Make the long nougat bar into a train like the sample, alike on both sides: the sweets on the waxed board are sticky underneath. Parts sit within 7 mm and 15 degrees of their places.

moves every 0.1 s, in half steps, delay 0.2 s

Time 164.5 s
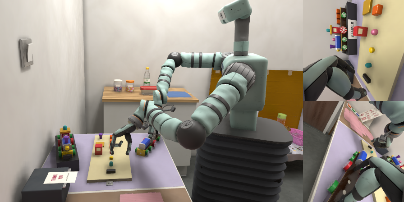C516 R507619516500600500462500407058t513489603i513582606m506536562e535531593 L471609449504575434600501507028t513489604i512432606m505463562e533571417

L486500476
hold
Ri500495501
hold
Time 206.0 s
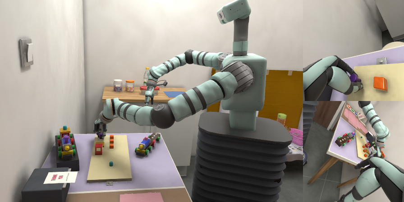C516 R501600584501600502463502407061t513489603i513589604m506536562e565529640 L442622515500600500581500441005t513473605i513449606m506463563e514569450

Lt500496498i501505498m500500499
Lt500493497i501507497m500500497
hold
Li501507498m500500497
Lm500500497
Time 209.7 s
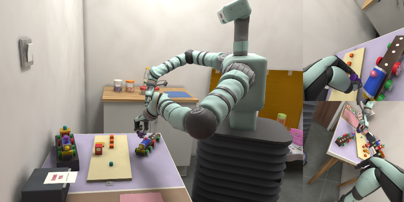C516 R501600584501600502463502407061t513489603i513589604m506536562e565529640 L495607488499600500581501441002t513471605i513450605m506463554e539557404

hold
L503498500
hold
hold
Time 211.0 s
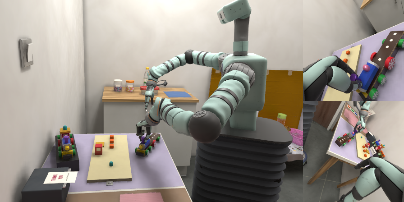C516 R501600584501600502463502407061t513489603i513589604m506536562e565529640 L495611488500600500581500441002t514471605i513450605m506463554e541559404

Lt501495499i501505499
L502498501t500498500i500502500
L502496501t500501500i500499500
Lt500501500i500499500
Lt500502500i500498500
Lt500502500i499497500
Lt500505500i499494500m500500501
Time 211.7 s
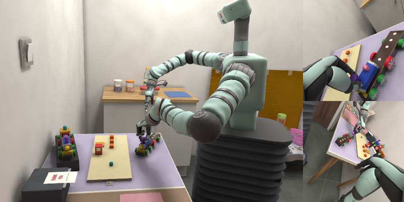C516 R500600584501600502463502407061t513489603i513589604m506536562e565529640 L495611488500600500581500441005t514473605i513449606m506463554e540559405

L501494498t500508500i500492500m500500502
L501484498m500502504
L503474500m499501505
L502460501500498500500m499500505
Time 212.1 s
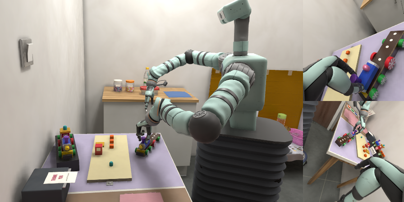C516 R500600584501600502463502407061t513489603i513589604m506536562e565529640 L495610488500600500581500441015t513480605i513441606m506464556e540558404

L499450502500494500500m500499504
L485462503500482500500m500500502
L466480503500470500500t499500500m500500501
L451498503500464500500
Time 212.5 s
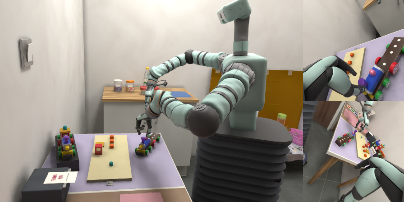C516 R501600584501600502463502407061t513489603i513589604m506536562e565529640 L494602488500600500584500446017t513482605i513440606m505464562e538554405

L444510505500464500500
L440514507499464502500
L438514506499464502500
L441514506499464502500
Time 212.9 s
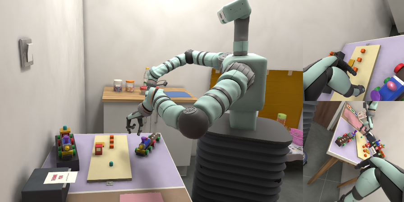C516 R500600584501600502463502407061t513489603i513589604m506536562e565529640 L481604489501600500596499471017t512482605i513440606m505464562e531560412

L441514506499464502500
L441516506499464502500
L441516506500464503500
L452510505500470503500
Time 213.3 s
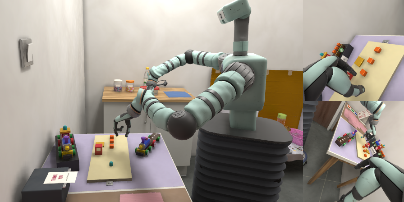C516 R500600584501600502463502407061t513489603i513589604m506536562e565529640 L468608490501600500600499498017t512482605i513440606m505464562e525566423

L468506504499480502500
L486502501500490500500
L497498500
hold
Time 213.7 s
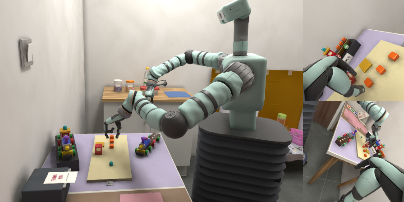C516 R500600584501600502463502407061t513489603i513589604m506536562e565529640 L460610491501600500599499514017t512482605i513440606m505464562e522568430

hold
L502508501t500499500
L500520503
L502532504
L502538504
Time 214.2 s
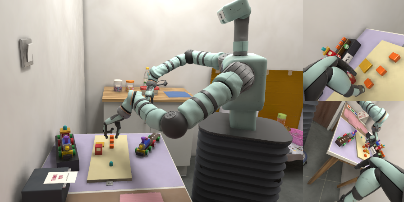C516 R501600584501600502463502407061t513489603i513589604m506536562e565529640 L459612491501600500599499514017t513481605i513440606m505464562e522569431

L503532503
L503522500
L502514501500500503500
L502508501
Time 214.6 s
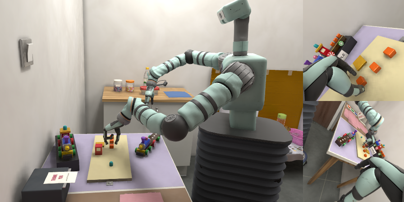C516 R500600584501600502463502407061t513489603i513589604m506536562e565529640 L459619492501600500599499514016t513481605i513440606m505464562e524572432

hold
hold
hold
L501498498t500493500i500507500
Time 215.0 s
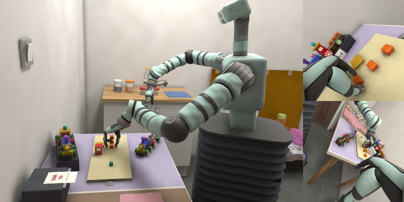C516 R500600584501600502463502407061t513489603i513589604m506536562e565529640 L459621492500600500599500514016t513481605i513440606m505464562e524573432

L503498497
Lt500494499i500507499
L503498500t500498499i500508499
Li500504499
Lt500494499i500505499
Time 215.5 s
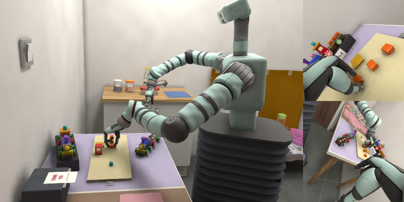C516 R501600584501600502463502407061t513489603i513589604m506536562e565529640 L459622492500600500599500514008t513476605i513447606m505464562e524573432

Lt500491498i501507498m500500498
Lm500500497
Lt501492498
Li501508498m500500497
L498496499
L496494499m500500497
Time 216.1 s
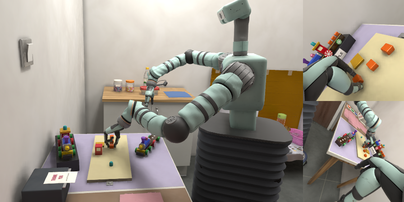C516 R501600584501600502463502407061t513489603i513589604m506536562e565529640 L459622492500600500599500514007t513475604i513448606m505464559e524573432

L496494499
L496492499
L498484499m500499498
L504478501500502500500
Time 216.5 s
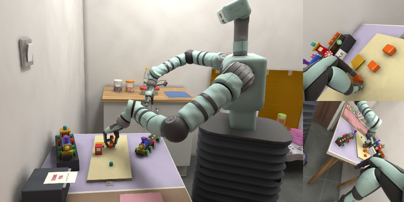C516 R500600584501600502463502407061t513489603i513589604m506536562e565529640 L458621492500600500599500514007t513475605i513448606m505464556e524573433

L530472514500512500500
L558470527500520500500e503492484
L579476537500524500500
L591484544500526500500
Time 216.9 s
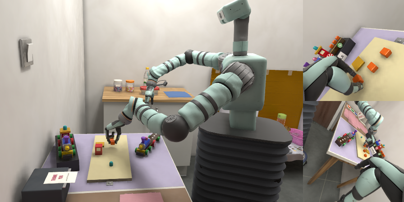C516 R500600584501600502463502407061t513489603i513589604m506536562e565529640 L464616495499600500600501506007t513475605i513448606m505463554e524571430

L594488546501526498500
L594488546500524497500
L595490548498524499500
L595490548500526500500
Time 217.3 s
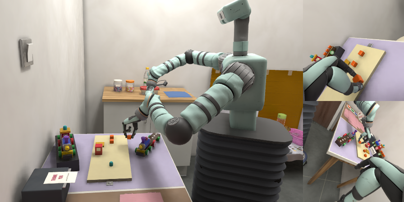C516 R501600584501600502463502407061t513489603i513589604m506536562e565529640 L484613505499600500599501487007t513475605i513448606m505463554e526574429

L595492545501528498500
L588496541501526498500e503518521
L556508526501518498500e501510514
Re495494496 L522516511498510499500
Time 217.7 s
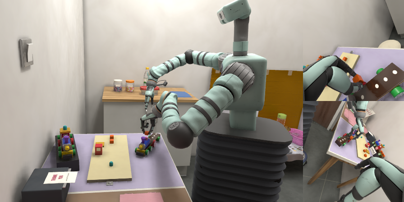C516 R501600584501600502463502407061t513489603i513589604m506536562e565529640 L504612515499600500595501468007t513475605i513448606m505463554e528579433

L506512502498506499500
hold
L501498498501500498500
L503498500
